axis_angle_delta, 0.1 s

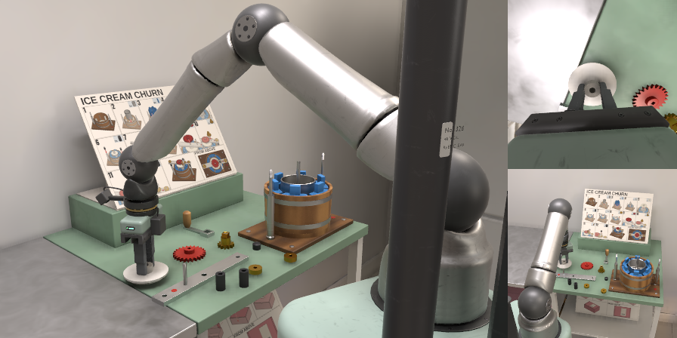R 550 280 33, 0 0 -100, 78 -62 0, 28. Base. Camera -409 505 512, 86 -43 -27, -45 -89 -1

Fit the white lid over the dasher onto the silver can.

position: 0.2 -0.8 3.9; gripper: 1.6
